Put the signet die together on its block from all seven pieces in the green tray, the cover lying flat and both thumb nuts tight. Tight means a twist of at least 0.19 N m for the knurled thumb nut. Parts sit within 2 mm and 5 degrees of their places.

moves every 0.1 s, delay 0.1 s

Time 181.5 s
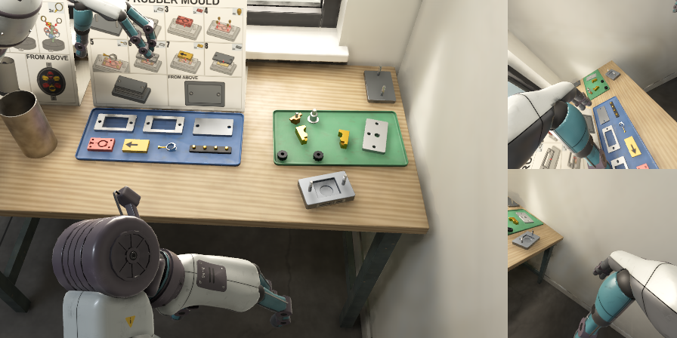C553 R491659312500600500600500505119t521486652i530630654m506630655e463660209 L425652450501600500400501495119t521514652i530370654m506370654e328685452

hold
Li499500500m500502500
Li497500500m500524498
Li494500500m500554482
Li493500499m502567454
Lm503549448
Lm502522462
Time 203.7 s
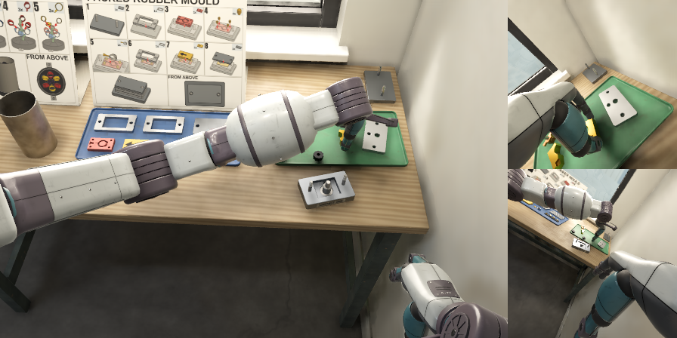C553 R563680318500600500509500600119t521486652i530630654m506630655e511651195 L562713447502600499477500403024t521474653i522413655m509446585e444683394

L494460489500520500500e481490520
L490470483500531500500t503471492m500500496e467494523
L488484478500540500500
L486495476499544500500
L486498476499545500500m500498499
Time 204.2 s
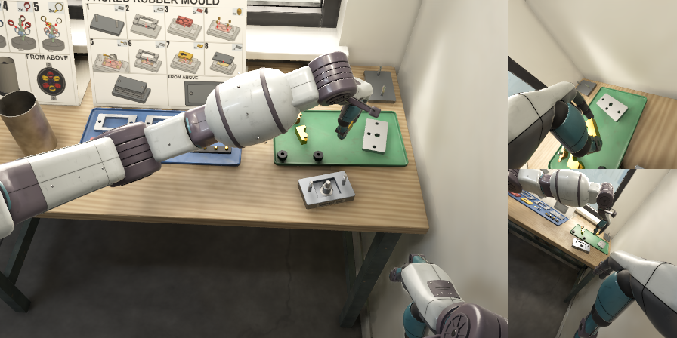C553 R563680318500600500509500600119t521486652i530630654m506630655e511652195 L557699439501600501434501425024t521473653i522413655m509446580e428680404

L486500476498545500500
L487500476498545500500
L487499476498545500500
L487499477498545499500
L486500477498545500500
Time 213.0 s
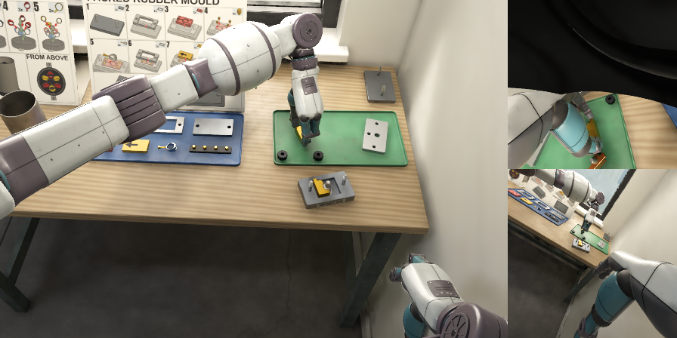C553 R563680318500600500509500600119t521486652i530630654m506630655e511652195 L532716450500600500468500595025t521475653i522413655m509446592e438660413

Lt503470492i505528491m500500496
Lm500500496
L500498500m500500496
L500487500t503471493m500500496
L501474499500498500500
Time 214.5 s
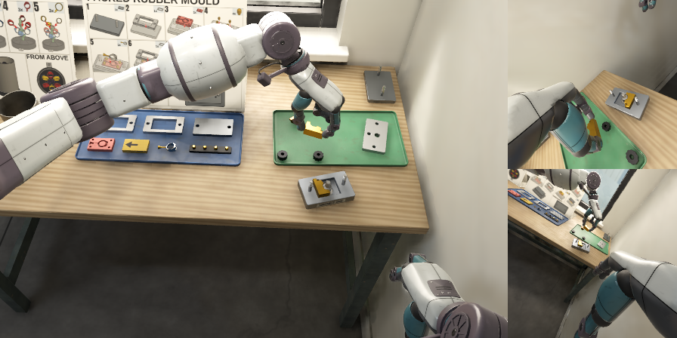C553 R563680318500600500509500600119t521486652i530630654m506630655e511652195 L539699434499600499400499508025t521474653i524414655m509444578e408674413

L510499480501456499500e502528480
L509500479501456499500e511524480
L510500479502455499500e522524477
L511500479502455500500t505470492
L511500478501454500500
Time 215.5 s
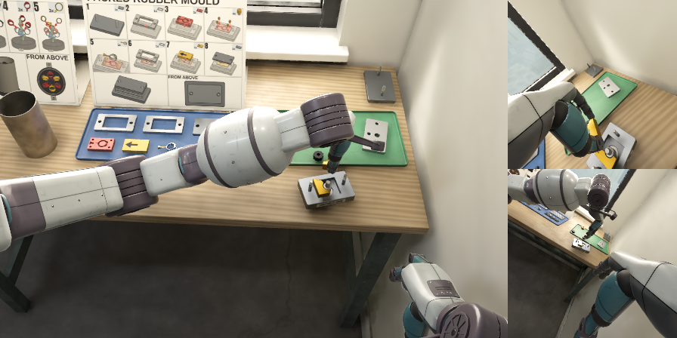C553 R563680318500600500509500600119t521486652i530630654m506630655e511651195 L548699415503600498487499401025t524474653i524414655m509444578e441695383

L504505491501484502500e537522439
L502507493501488502500e527516449
L502505494501489502500e523509459
L502506494501490502500e521505463
L503505494501490501500e519503466
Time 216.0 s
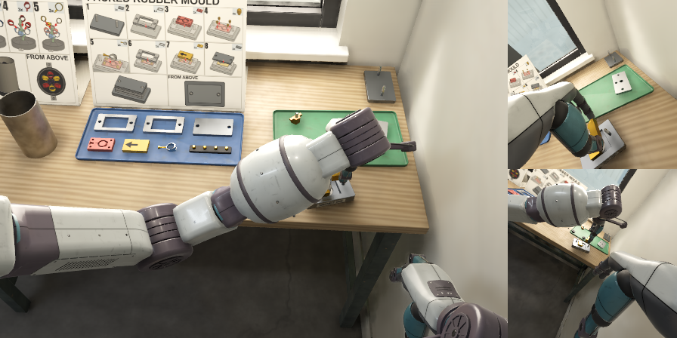C553 R563680318500600500509500600119t521486652i530630654m506630655e511651195 L550701411502600498514498401025t524474653i524414655m509444578e456703359

L503508495501491501500e515503470
L502513496501494501500e511504472
L501512497501497501500e506504478
L500506498
hold
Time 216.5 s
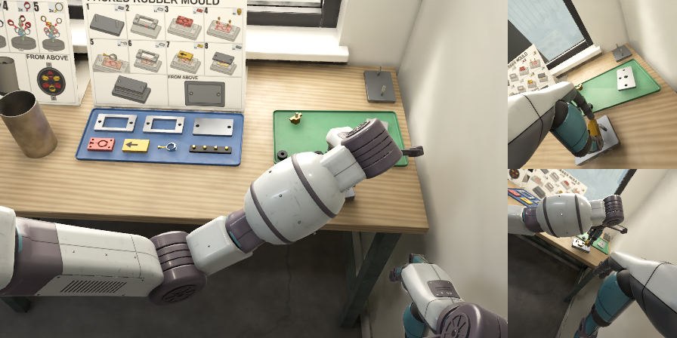C553 R563680318500600500509500600119t521486652i530630654m506630655e511651195 L551706409502600499525498403025t524474653i524414655m509444578e461704347

hold
L500500500
hold
hold
hold
L498501501499500503500e504498498
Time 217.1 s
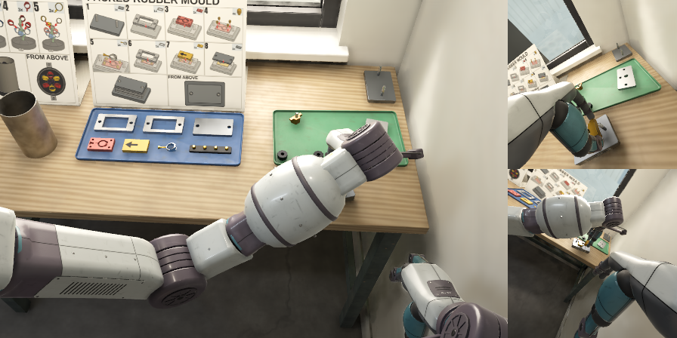C553 R563680318500600500509500600119t521486652i530630654m506630655e511651195 L551706409501600499525499403025t524474653i524414655m509444578e461704347

L497503501499501506500e507497495
L499505500
L500506500e503501491
L500506500500500500500e501502491
L499506499
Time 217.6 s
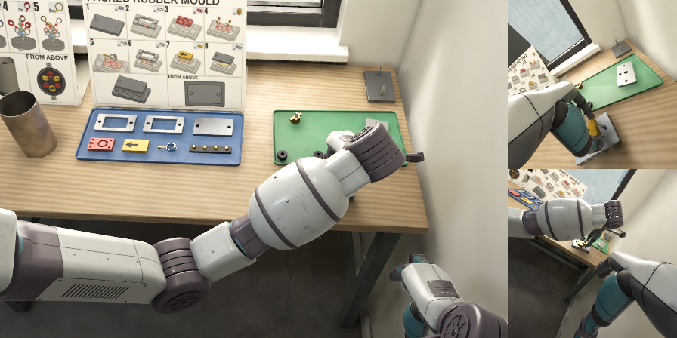C553 R563680318500600500509500600119t521486652i530630654m506630655e511651195 L550709409496600498525499403025t524474653i524414655m509444578e463704343

L499506500
L499506500
L500505500
L500504500
L500503500
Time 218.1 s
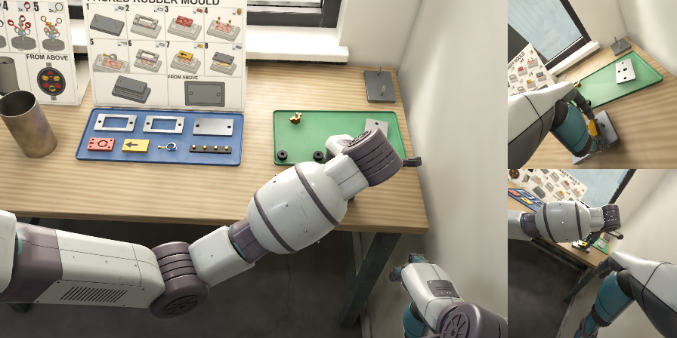C553 R563680318500600500509500600119t521486652i530630654m506630655e511651195 L550712409496600498524499403025t524474653i524414655m509444578e462705343

L500503500
hold
hold
hold
Lt501485497i501514497
Lt500501500i500501500
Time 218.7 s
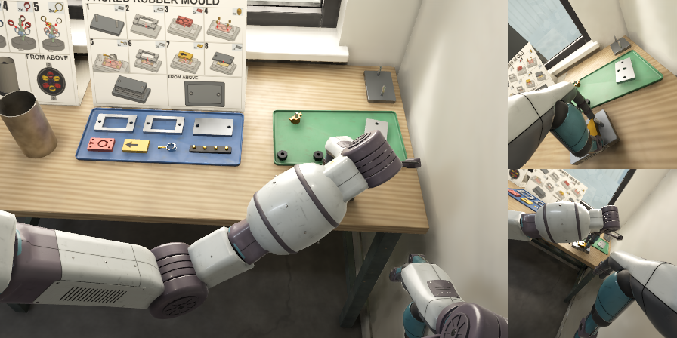C553 R563680318500600500509500600119t521486652i530630654m506630655e511651195 L550713409496600498524499403025t524475653i524413655m509444578e461705342

Li500499500
hold
Lt501500500i500499500
hold
Lt500504500i500495500m500500501
Lt499506500i499492500m500501506
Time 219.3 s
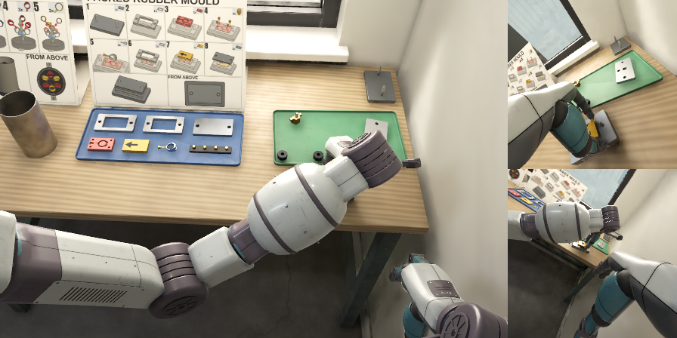C553 R563680318500600500509500600119t521486652i530630654m506630655e511651195 L550713409496600498524499403030t524478654i524410655m509444578e461705342

Lt498505500i498493500m500501507
Lt498501500i498497500m500500507
Lt499498500m500500507
Lt499498500m500500507
Lm500501506
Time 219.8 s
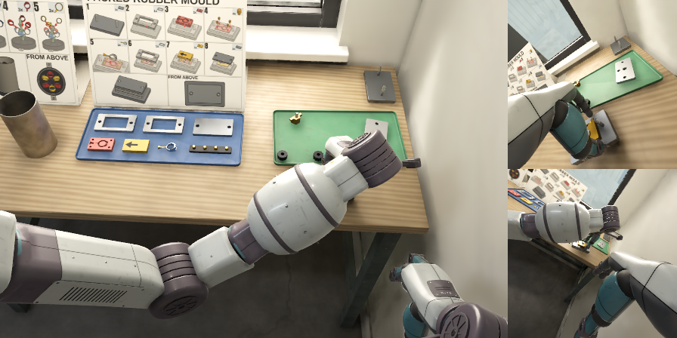C553 R563680318500600500509500600119t521486652i530630654m506630655e511651195 L550713409496600498525499403035t522480654i522404655m509445590e461705343

hold
hold
L500499500
L500494500
L500486500
L500478500
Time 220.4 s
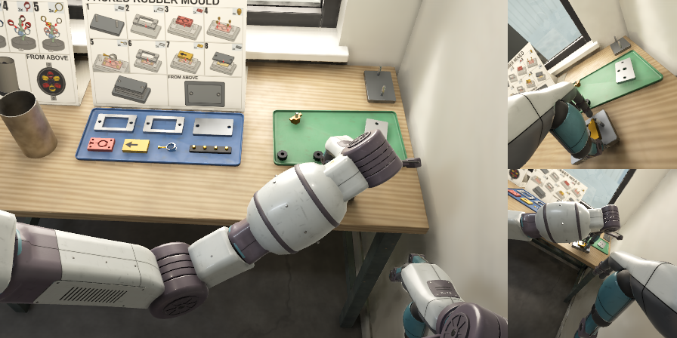C553 R563680318500600500509500600119t521486652i530630654m506630655e511651195 L550711409496600498525499403035t521480654i522404655m509446593e462704343

L500473500
L500475500
L500481500
L500489500
hold
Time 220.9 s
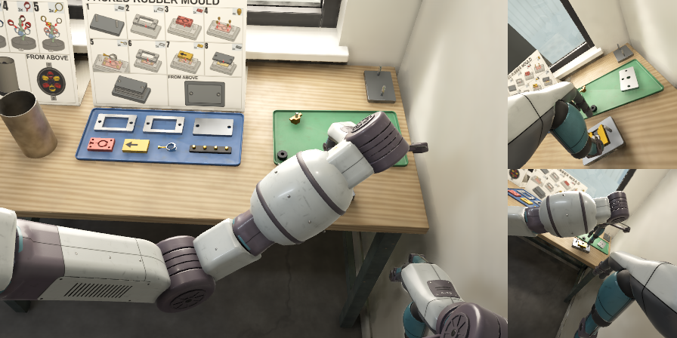C553 R563680318500600500509500600119t521486652i530630654m506630655e511651195 L550700409496600498524499403035t521480654i522404655m509446593e466701345

hold
hold
Lt500501500i500499500
Lt500508501i499490501
Lt500520501i500481501
Lt500528499i500473498
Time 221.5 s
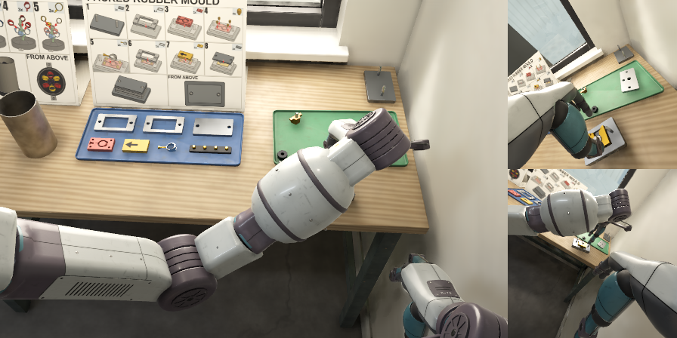C553 R563680318500600500509500600119t521486652i530630654m506630655e511651195 L550699409496600498524499403048t521488655i521394656m509446593e466701345

Li501477496
Lt500516497i500485497
hold
hold
hold
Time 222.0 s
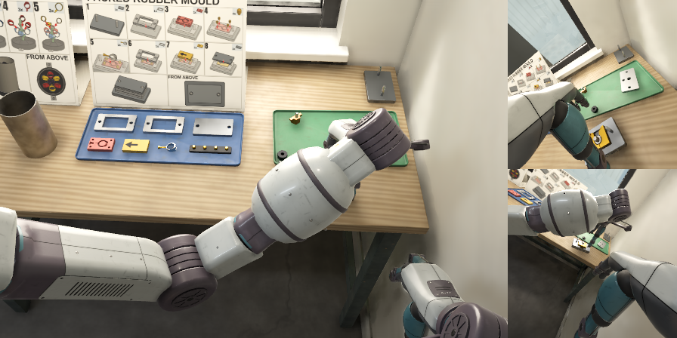C553 R563680318500600500509500600119t521486652i530630654m506630655e511651195 L550699409496600498524499403085t521514652i521370653m509446593e466701345

hold
L496500511497508498500t500491501i500504501e496503501
L491502525493516496500t500488501i500507502e493506499
L485504540490524492500t500486501i500509502e485509509
L482506548489530489500t500488500i500510501
L480506554490532487500t500489500i500511500
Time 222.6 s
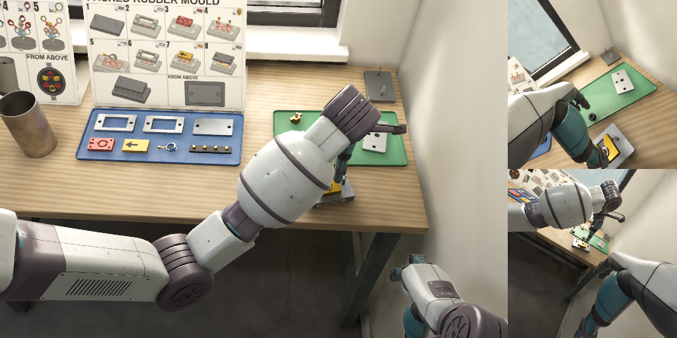C553 R563680318500600500509500600119t521486652i530630654m506630655e511652195 L544701425504599484486485402062t522497653i521382655m509446593e460704349

L480505555491533485500t500489500i500510500
L480506554491532483500t500490496i500510500
L480506554492532481500t501489489i500510497
L480505554493531480500t502489483i501511491
L480505553494530479500t502492485i502510486
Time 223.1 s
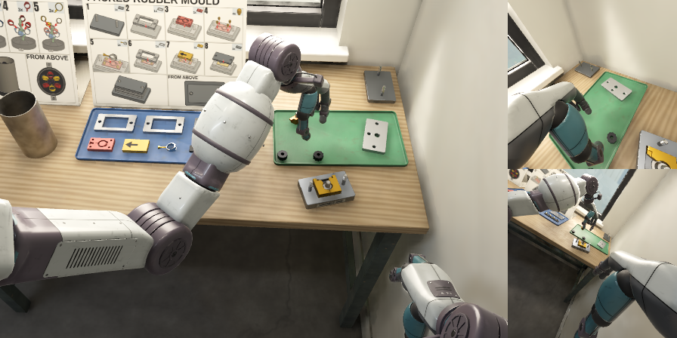C553 R563680318500600500509500600119t521486652i530630654m506630655e511652195 L535704451517592465431486429035t523479640i522401649m509446593e449702369

L482507547495525480500t502494490i503509484e480482543
L485509539496520483500t500493496i502509489
L490511525497513488500t500491498i502509494
L494510513499507493500t500491500i502510499
L498508504500503497500i501510500
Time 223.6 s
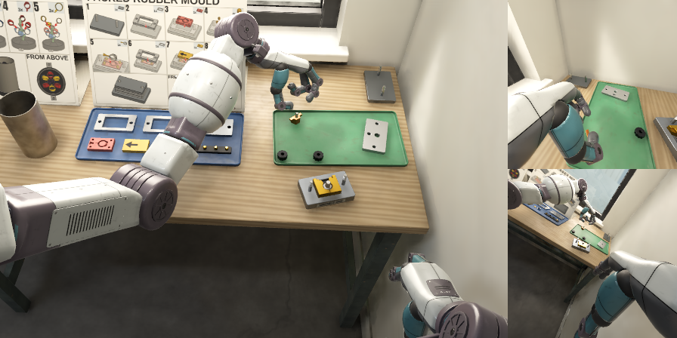C553 R563680318500600500509500600119t521486652i530630654m506630655e511651195 L530708465525585454413499450018t524469633i525414635m509446593e442694384

Lt500497500i500505500
Lt500496500i500505500
Lt500502499i500502499
Lt500499498i501507498m500500498
Lt500501500i500502500m499500500
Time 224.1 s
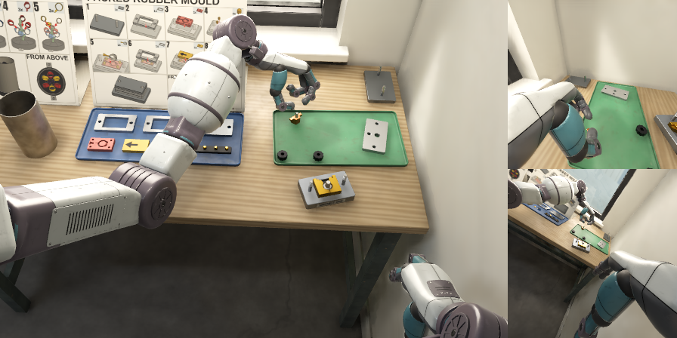C553 R563680318500600500509500600119t521486652i530630654m506630655e511651195 L530709465526585455413500451011t524465633i526422634m509446592e442694384

Lt500497501
Lt500496501m500500501
Lt501495498i501504498m500500499e508499496
L500500501t501491496i502509496m500501496e521496490
Lt500501500i500499500m500500501e530493486
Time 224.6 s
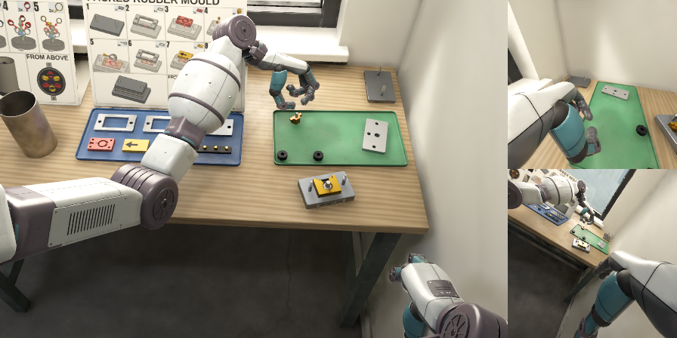C553 R563680318500600500509500600119t521486652i530630654m506630655e511651195 L530709466526585455413500451002t525459632i527427633m508446591e445693383

Lt499501501i499495502m500500502e532490485
Lt499503502e532488485
Le532485486
Le531484488
L500499500e530482489
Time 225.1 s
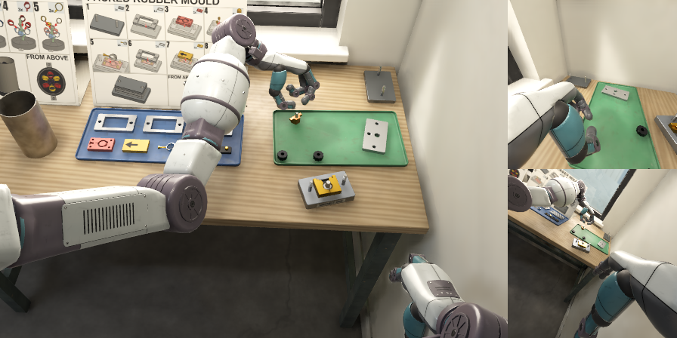C553 R563680318500600500509500600119t521486652i530630654m506630655e511651195 L530709466527585454413501451006t524460633i526423635m508446593e462687376

Le528480490
Le527477491
Le526476492
Le526475494
Le524474494
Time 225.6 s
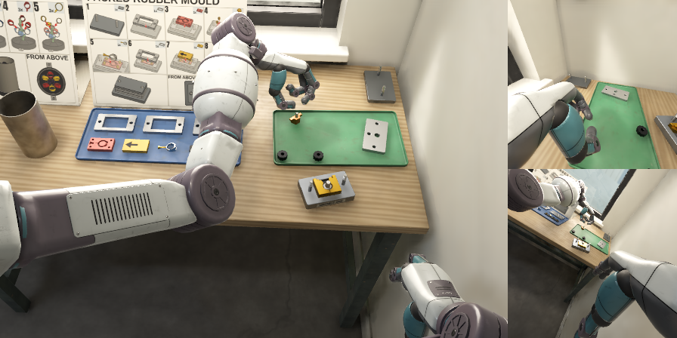C553 R563680318500600500509500600119t521486652i530630654m506630655e511652195 L530709466527585454413501451006t524461633i526423635m508446593e476676371

Le523472496
Le519474497
hold
hold
hold
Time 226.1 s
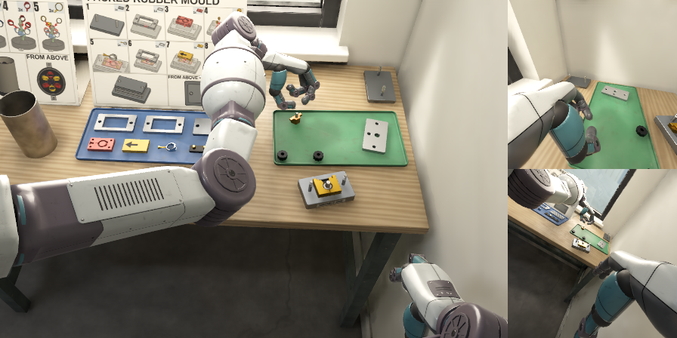C553 R563680318500600500509500600119t521486652i530630654m506630655e511651195 L530709465526585454413500451006t524461633i526423635m508446593e483666370

hold
L499509500500500500500
L498517501t500498500i500501500
L498520501t500494500i500505500
L499516501t500495500
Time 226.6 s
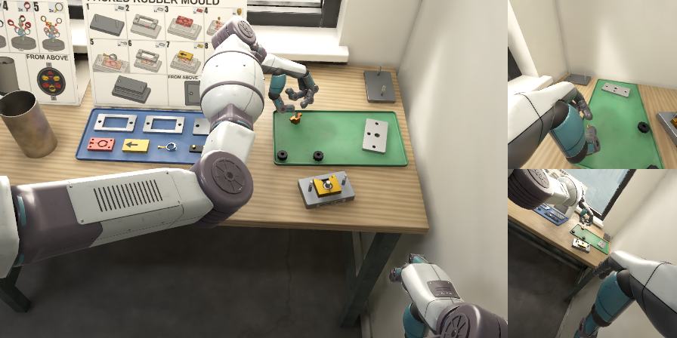C553 R563680318500600500509500600119t521486652i530630654m506630655e511652195 L529714466526585454413500451003t524459633i526424635m508446593e481669371

L500509500t500496500i500505500
Lt500498500i500505500
Lt500498500i500505500
Lt500497500i500505500
Lt500496500i500505500
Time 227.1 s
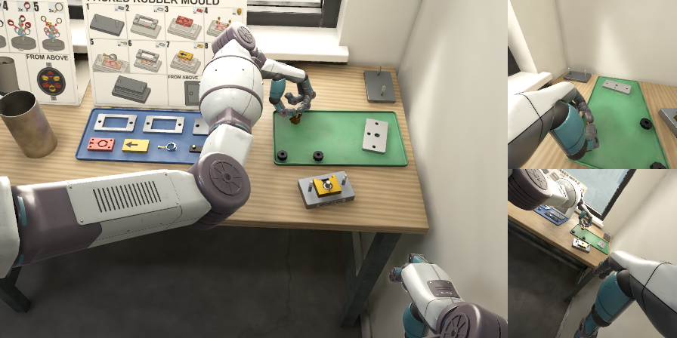C553 R563680318500600500509500600119t521486652i530630654m506630655e511651195 L529716466526585455413500451000t524454633i527432636m508446593e480670371

Lt500499500
Lt501499498i501502498m500500499
Lt501496497i501504497m500500496
L500501500t501493496i501506496
Lm500500496
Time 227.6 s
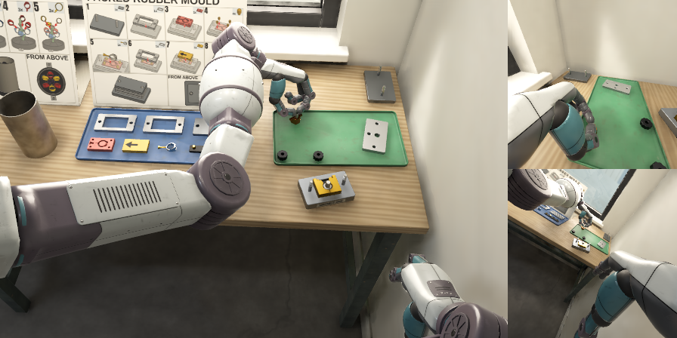C553 R563680318500600500509500600119t521486652i530630654m506630655e511651195 L529716466526585454413500451000t524454633i527433635m508446589e480670371

L500498500m500500496
L500488500m500500496e505493500
L501475499m500500496e509488499
L503462492500501500500m500500496e512486494
L505459482500503500500m500500496e515487488
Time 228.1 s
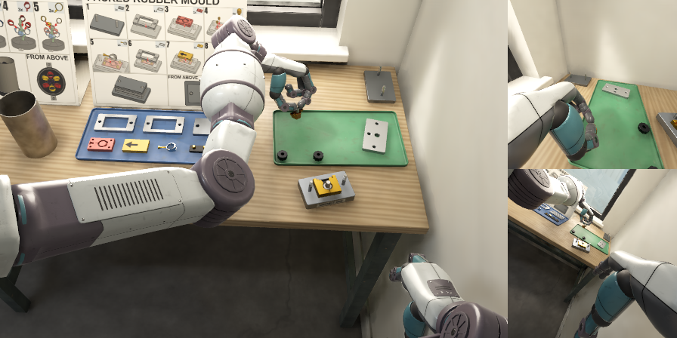C553 R563680318500600500509500600119t521486652i530630654m506630655e511651195 L530705464526585454413500451000t524454633i527433635m509446583e484666370

L510469467500507500500m500500496e517493478
L513486454500510501500m500500497e516502469
L516497447500511501500m500499497e514508463
L516499446500511500500e512507462
L516500445499511500500e511507463
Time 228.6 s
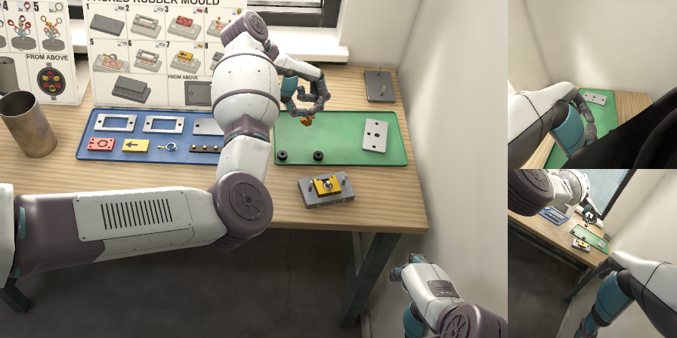C553 R563680318500600500509500600119t521486652i530630654m506630655e511651195 L536699443519586453407501464000t524454633i527433635m509445579e492667353

L515500446499511500500e510506463
L515501447499511501500e508506465
L515501450498510501500e506504467
L512508460498508500500e503506474
L507516473499506500500e499508482
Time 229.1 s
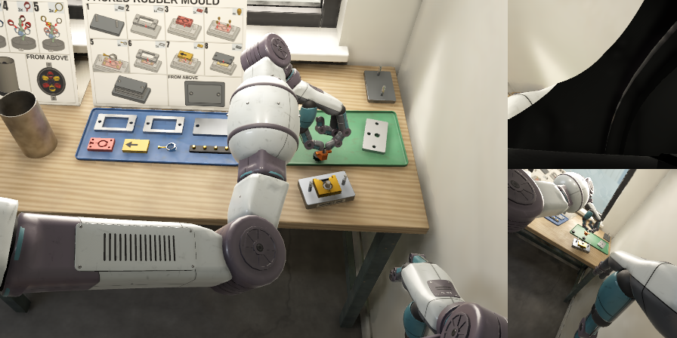C553 R563680318500600500509500600119t521486652i530630654m506630655e511651195 L543700417511586450402501480000t524454633i527433635m509445578e496670335

L503519486
L502516495
L500510499499501500500
hold
L500500500
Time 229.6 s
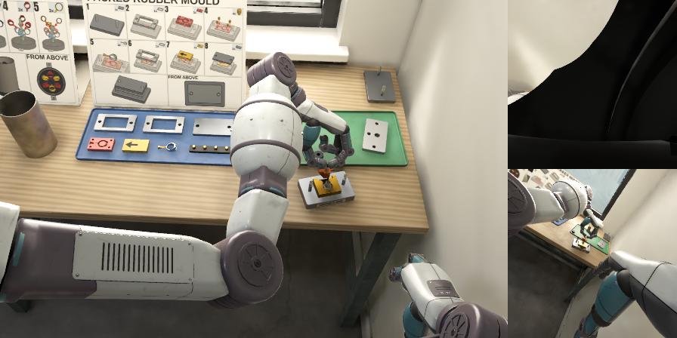C553 R563680318500600500509500600119t521486652i530630654m506630655e511651195 L544706413509585448401500484000t524454633i527433635m509445578e494673333

hold
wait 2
L499503500499498499500
L498505500499496499500
L498506500499497499500
L499506500
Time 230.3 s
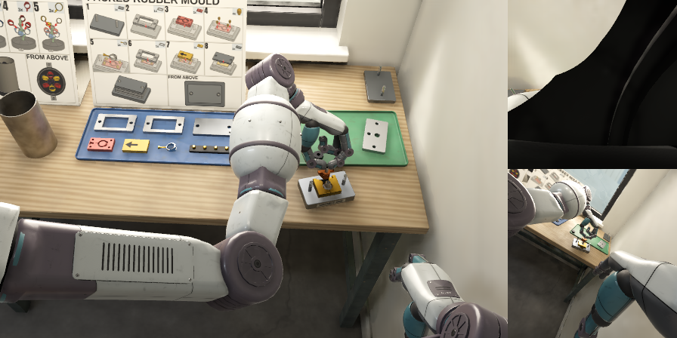C553 R563680318500600500509500600119t521486652i530630654m506630655e511651195 L543708413511585448402501481000t524454633i527433635m509445578e494673332

L500506500
L500507500
L500506499
L500505499
L501504499
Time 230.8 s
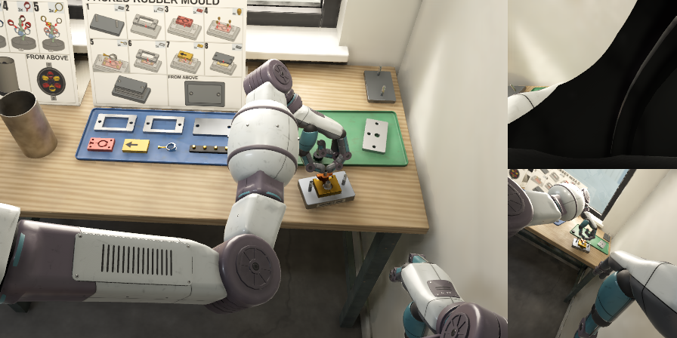C553 R563680318500600500509500600119t521486652i530630654m506630655e511651195 L543711413511584448402501480000t524454633i527433635m509445578e493675332

L500504500
L500504500
L500504500
L500504500
L500503500
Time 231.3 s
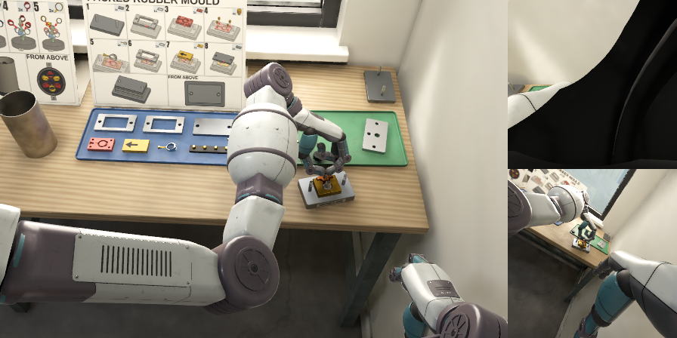C553 R563680318500600500509500600119t521486652i530630654m506630655e511651195 L544713413512584448402501480000t524454633i527433635m509445578e493676332

L500502500
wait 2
Lt501496498i501503498
L500500500t500501500i500501500
Li500499500
hold
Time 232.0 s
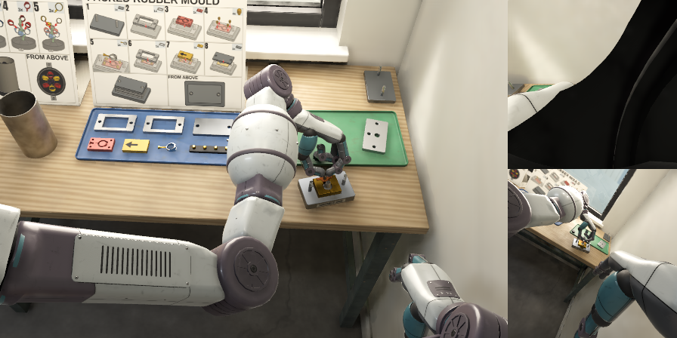C553 R563680318500600500509500600119t521486652i530630654m506630655e511651195 L544714413512584448402501480000t524455633i527432635m509445578e492676332

Lt500502500i500498500
Lt500503500i499495500m500501504
Lt500506500i499493500m500501508
Lt500504500i499494500m500502509
Lt500502500m500500509
Lm500500506
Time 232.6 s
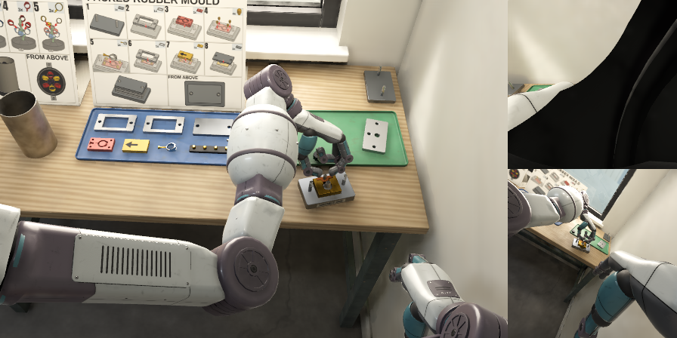C553 R563680318500600500509500600119t521486652i530630654m506630655e511651195 L544714413512584448402501480004t524460633i526424636m509446589e492676332

Lm500500503
Lm500499502
hold
L500499500m500499502
L500494500m500500501
L500485500e506492500
L500476500e508488500
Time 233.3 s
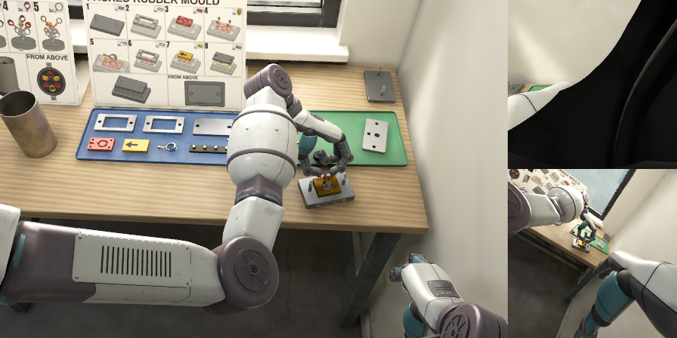C553 R563680318500600500509500600119t521486652i530630654m506630655e511651195 L543711413512584448402501480004t524460633i526424636m509446593e493675331

L500470500e508487501
L500473500e506489501
L500479500
L501487500
hold
